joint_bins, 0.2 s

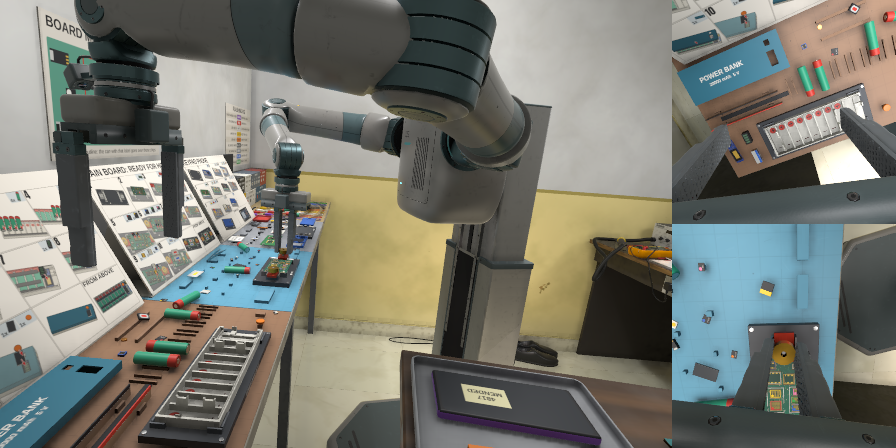R joints 99 31 -115 130 -97 70 -147, 442 -120 48, 1 0 -100, -91 41 0, 24. L joints 101 50 -93 80 -84 97 3, 675 403 215, -1 0 -100, -47 -88 0, 128. Torso joints 716. Base. Camera 533 894 352, -22 -95 -21, -97 21 7

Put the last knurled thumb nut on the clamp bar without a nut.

127 128 128 128 127 128 128 1 128 128 128 128 128 128 128 255 128 128 128 128
